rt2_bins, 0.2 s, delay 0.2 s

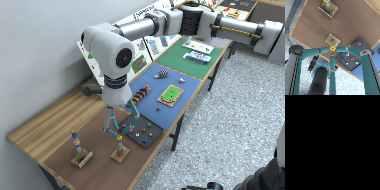R 524 105 146, 0 1 -100, -5 -100 -1, 23, tips 0 -18 199, 16 9 200, -15 9 200. Camera 301 448 671, 29 -68 -67, -91 -42 4

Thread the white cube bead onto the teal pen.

0 122 103 138 129 128 142 221 128 128 128 128 128 128 128 128 128
